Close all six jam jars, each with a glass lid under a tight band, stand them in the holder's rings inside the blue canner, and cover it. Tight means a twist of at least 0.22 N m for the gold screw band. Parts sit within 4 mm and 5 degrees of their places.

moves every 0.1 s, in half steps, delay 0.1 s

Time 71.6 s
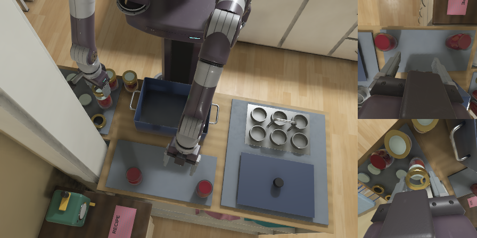C567 R435738379500600500585500447059e448623415 L515740302490595470405500530084e538650376

L593508442500478500500
R502498502 L576506452500480498500
L555504466498486498500
L534502481498492500500
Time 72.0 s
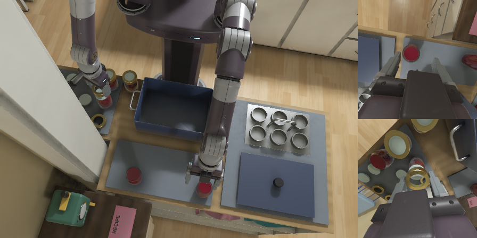C567 R435738379500600500585500447059e448623415 L530742292494595470402500518084e544657372

L515500491498496500500
hold
L502498502
hold
hold
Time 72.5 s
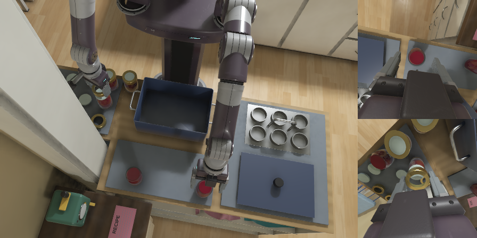C567 R435738379500600500585500447059e448623415 L533742290495595469401500515084e546659370

hold
hold
R500498504 L500498504
hold
R500498502
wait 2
R498512502
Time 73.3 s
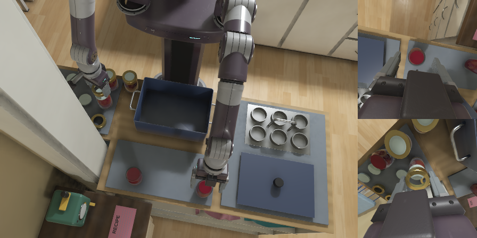C567 R435738379500600500585500447059e448623415 L533742290495595469401500515084e546659370

R498524500 L500498502
R498526500
R500520502
R500516504
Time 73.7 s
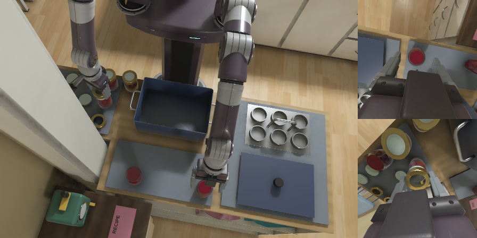C567 R435742378500600500585500447059e447626412 L533742290495595469401500515084e546659370

R502512504
hold
hold
hold
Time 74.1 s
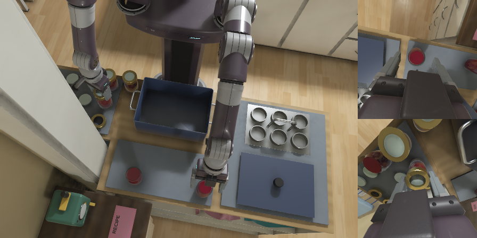C567 R435745379500600500585500447059e447628410 L533742290495595469401500515084e546659370

R500508502 L502514504
R500514502498508500500 L500530504
R500510500498550500500 L500544504
R500504502500594500500 L500550504
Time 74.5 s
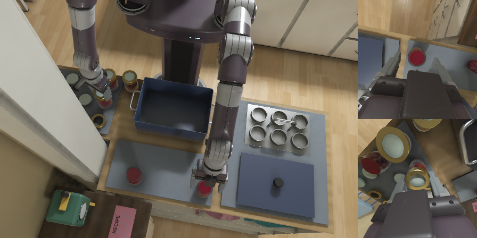C567 R435747379500600500583500445059e446629410 L533746290495595469401500515084e546661370

R502504500500614500500 L502548502
R502504500500620500500 L500540502
R502504500500620500500 L500524500
R500504500498620500500 L500510502500500500465
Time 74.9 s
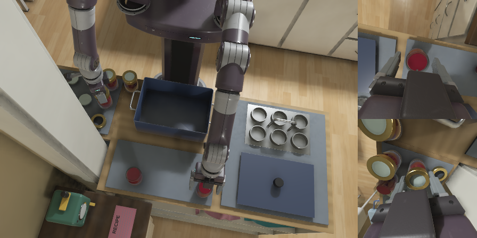C567 R435747379500600500520500402059e446629409 L532756290495595469401500515084e546668368

R500504500498620500500 L502502502
R500504500500620500500
R500504500500620500500
R500504500498620500500
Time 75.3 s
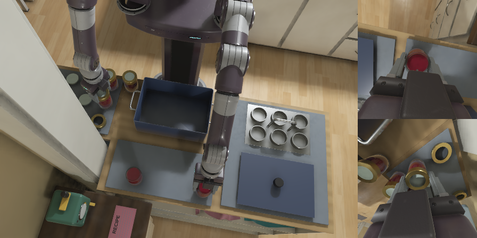C567 R435747379500600500436500423059e446629409 L533758290495595470401500515057e546670368

R500504500498620502500
R500504498500618500500 L500498500500500500490
R498504498500620500500
R498504500498620502500 L500496502
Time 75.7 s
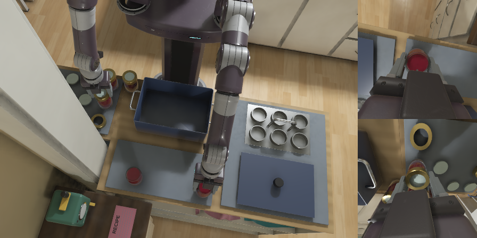C567 R435747379500600501400500502059e446630409 L533758290495595470401500515057e546670368

R498504500498618502500 L496482504
R498504500500618502500 L485466509500504500500
R498504500500622500500 L456452524500510500500
R498504502498622500500 L428446540500514500500
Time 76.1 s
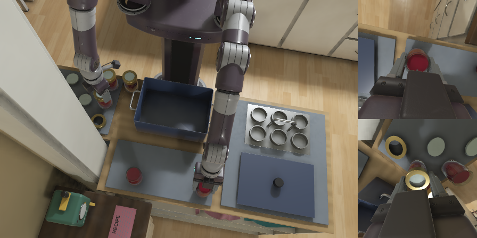C567 R435747379500600501438499579059e446630409 L532755291495595470401500516057e545667369

R498504502498620500500 L409448553500518500500
R498504502500620502500 L401452558500520500500
R498504502500622502500 L398454566500522500500
R498504502500618500500 L406456570502522500500
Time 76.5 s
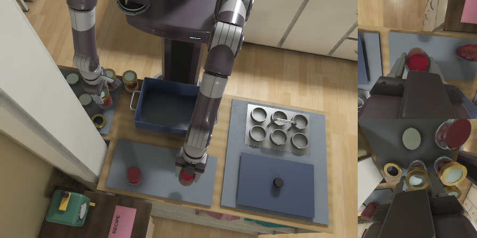C567 R435748378500600501525499597059e446630409 L514744301491595470404500529057e537653375

R500504504500620500500 L413456579502522500500
R500504504500612502511 L420454588502522500500
R500504504500570502500 L432454599500522500500
R500502504500518500500 L441456605502524500500
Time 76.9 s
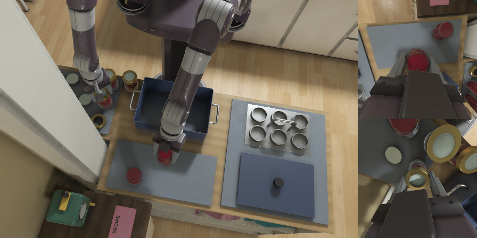C567 R435748378500600500590500544069e446630409 L495735318487595472410500544057e529641385

R502496504498454500500 L451458608502522500500
R504494502498406500500 L459460607502520500500
R504494500500384500500 L468470596502518500500
R502494500500382500500 L473482578502516502500
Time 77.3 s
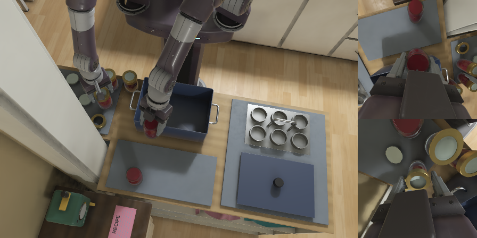C567 R434748379500600500576500565070e446630409 L484727341483595474418501558057e526629400

R502490500500382500500 L482496553502510500500
R502486502500380500500 L489504531502506500500
R502482502500380500500 L497504516
R502482500500382500500
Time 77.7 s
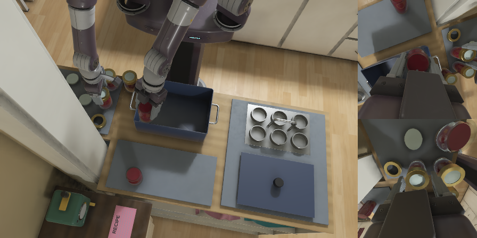C567 R435746379500600500497500600070e446629410 L480726352480595476423500564057e525625406

R502482502500382500500
R502484502500380500500
R502488502500382500500
R502494502500380500470
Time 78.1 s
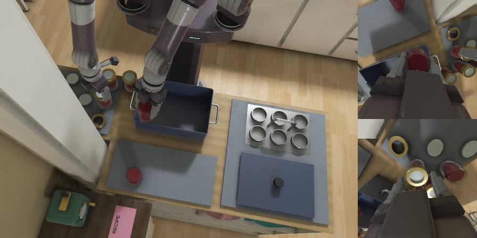C567 R435743379500600500420500560070e447627412 L480726353480595477423500564057e525625406

R500498502500380500500
R500500502500384500500
R502500502500382500500
R504498502500380500500
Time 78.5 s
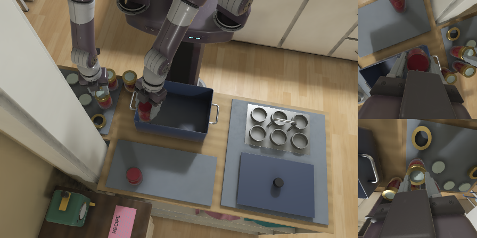C567 R434743379500600500403500475040e447627413 L480726353480595477423500564057e525625406

R502498502500380500500
R502498500500380502500
R502500502500382502500
R502502502500388500500
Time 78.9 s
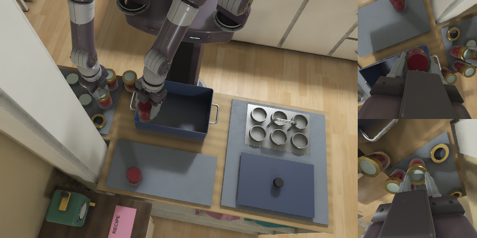C567 R434743379500600500459500409040e447627413 L480726353480595477423500564057e525625406

R502502502500430500500
hold
R502498502498496500500
hold
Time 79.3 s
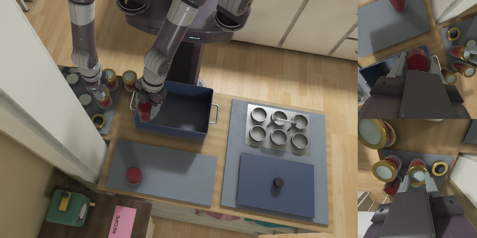C567 R434743379500600500511500401040e447627412 L480726353480595477423500564057e525625406

hold
R502500502
R502502502502510500500
R502502502502550500500
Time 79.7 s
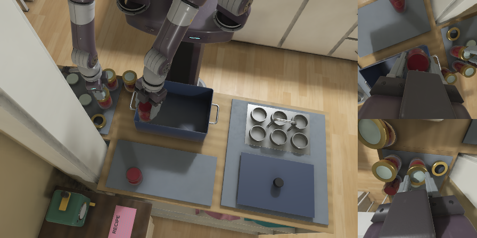C567 R434743379500600499512499401040e447627412 L480726353480595477423500564057e525625406

R502502502500594500500
R502502502500616500500
R502502502500620500500 L502496502
R502502502500620500500
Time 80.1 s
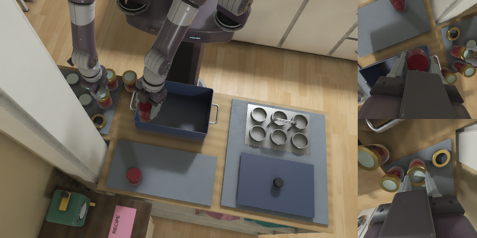C567 R434744379500600500455500411040e447628412 L480726353480595477423500564057e525625406

R502502502500618500500
R502502502500620500500
R502502502500622500500
R502502500500618500500
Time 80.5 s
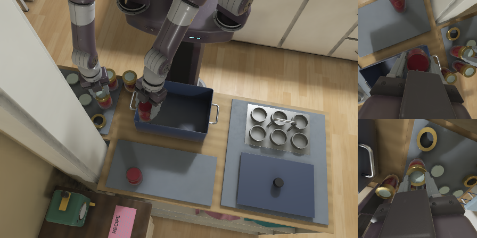C567 R434744379500600500402500480040e447628412 L480726353480595477423500564057e525625406

R502504500500618500500
R502504502500618500500
R502504502500618500500
R500508502500618500500
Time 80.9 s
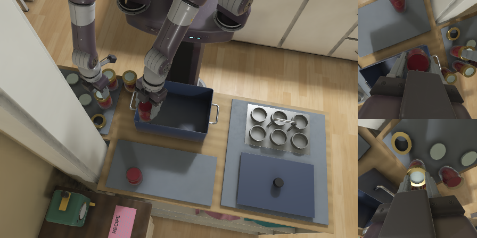C567 R435744379500600500424500565040e447628412 L480726353480595477423500564057e525625406

R500510502500620500500
R500512502500618500500
R500516502500620500500
R500518502500620500500
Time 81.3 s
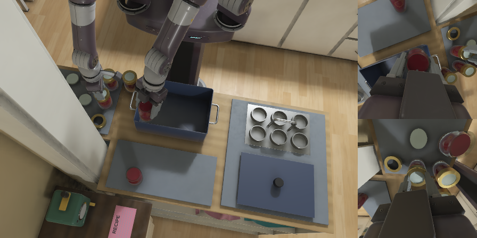C567 R435744379500600500502500600040e447628412 L480726353480595477423500564057e525625406

R500520502500618500500
R500522502500618500500
R500522502500618500500
R498522502500620500500
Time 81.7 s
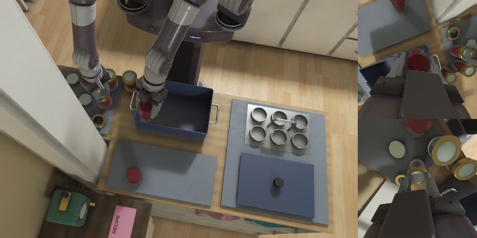C567 R435744379500600500579500561040e447628411 L480726353480595477423500564057e525625406

R498522502500610500500
R498520502500572500500
R498520502500532500500
hold
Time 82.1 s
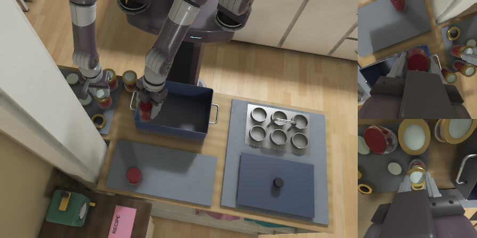C567 R435745378500600500600500490040e447629411 L480726353480595477423500564057e525625406

hold
R498504504
R496488504502494500505
R484476505500460500500
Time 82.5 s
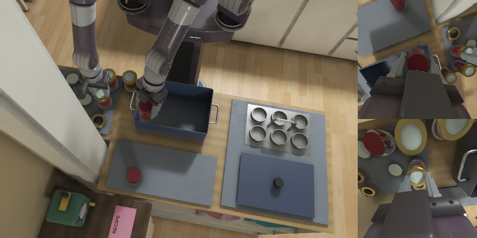C567 R435745378500600500599500486040e447628412 L480726353480595477423500564057e525625406

R473470508500424500505
R469478509500404500500
R465488507500400500506
R465496505500400500500
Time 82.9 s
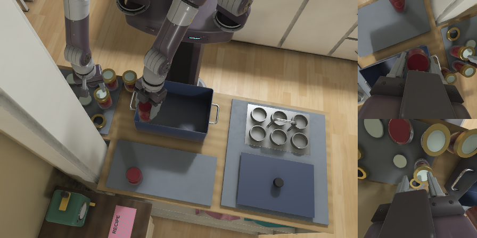C567 R429740379500600500594500534050e445626415 L480726353480595477423500564057e525625406

R463500505500396500505
R463506507500396500500
R465512507500398500506
R467530507500398500500
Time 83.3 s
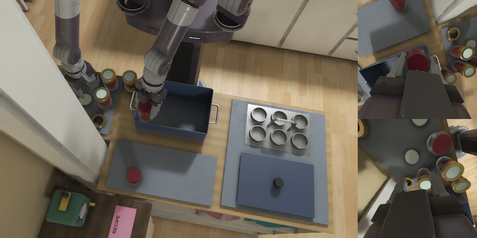C567 R421740380501600500544499590061e440627415 L480726353480595477423500564057e525625406

R469548507498406500500
R477562506498430502500
R488564505500458502500
R496550504500480502500
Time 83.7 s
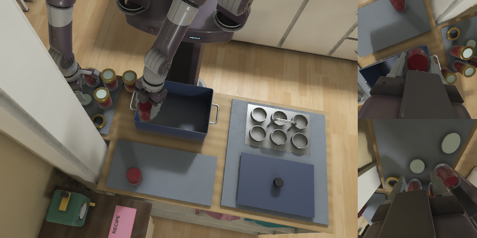C567 R414750381501600500479500598067e434634412 L480726353480595477423500564057e525625406

R500532502
R502512502
R504502502500500500500
hold
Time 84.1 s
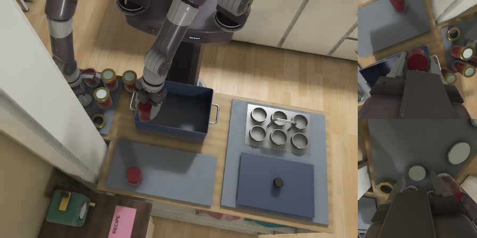C567 R413758382500600500471500596067e431640409 L480726353480595477423500564057e525625406

hold
hold
R502498502
R504502504
R504512504
